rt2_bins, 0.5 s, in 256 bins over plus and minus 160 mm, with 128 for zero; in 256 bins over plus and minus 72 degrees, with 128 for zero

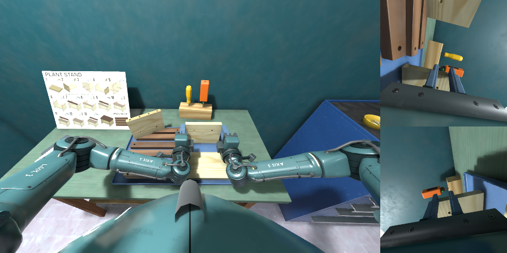R 497 -150 104, 100 1 -9, -9 0 -100, 25. L 504 30 105, 100 -1 -10, 10 1 100, 25. Base. Head 0 45. Camera 111 0 518, 71 0 -71, 0 -100 0

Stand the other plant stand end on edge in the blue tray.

0 127 128 126 128 125 128 161 127 128 125 128 126 128 161 128 128 128 128 128
